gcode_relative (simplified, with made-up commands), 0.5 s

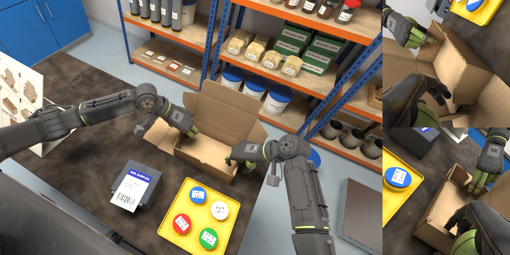R 476 -223 46, 0 0 -100, 2 100 0, 23, tips 15 19 124, 15 72 125, 7 42 68, -10 40 61, -22 40 54. L 525 7 46, 42 0 -91, 1 100 1, 49, tips 15 -13 124, 24 -79 124, 6 -75 125, -10 -41 61, -22 -40 55. Base. Camera 100 -181 702, 55 21 -81, 45 -89 7

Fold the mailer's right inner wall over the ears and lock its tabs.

T1 G91 G1 X-0.3 Y-4.9 Z7.7 A0.0 B0.0 C0.0 S24.7
T1 M100 (index) -0.2 1.3 0.1
T1 M100 (middle) 0.1 -0.1 5.5
T1 M100 (ring) 0.0 0.4 2.2
T1 M100 (little) -0.6 -0.1 1.2
T2 G91 G1 X0.0 Y0.0 Z0.0 A0.0 B0.0 C0.0 S50.6
T2 M100 (thumb) -0.2 -0.3 1.0
T2 M100 (middle) 0.9 0.3 0.0
T2 M100 (ring) 0.0 0.1 3.1
T2 M100 (little) 0.4 -0.1 2.4
